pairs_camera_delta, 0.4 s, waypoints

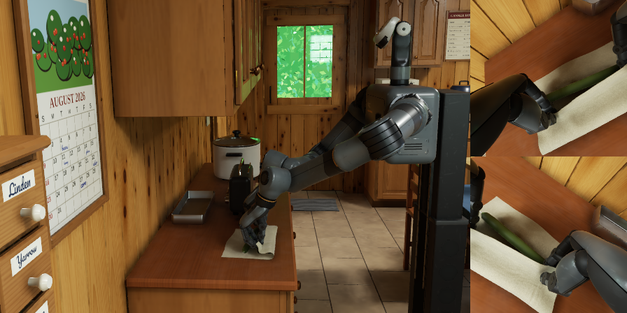R 86 232 1714, 26 96 3, -96 26 13, 0, tips 17 36 122, 24 49 124, 6 47 124, -13 50 122. L 73 264 1549, 29 91 31, 96 -26 -14, 0, tips 16 -41 123, 24 -51 125, 6 -50 125, -13 -50 121. Base. Camera 1519, -2 -98 -20

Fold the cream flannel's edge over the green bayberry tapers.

R: position x=-2 y=-4 z=-1 grip=+40 thumb thumb_x=+0 thumb_y=-19 thumb_z=+2 index index_x=+3 index_y=+26 index_z=+0 middle middle_x=+0 middle_y=+27 middle_z=+1 ring ring_x=-2 ring_y=+23 ring_z=+0 | L: position x=-2 y=-4 z=-1 grip=+41 thumb thumb_x=+0 thumb_y=+23 thumb_z=+1 index index_x=+2 index_y=-24 index_z=+0 middle middle_x=+0 middle_y=-26 middle_z=+0 ring ring_x=-2 ring_y=-23 ring_z=+0 | base forward=+0 left=+0 turn_left=+0.0
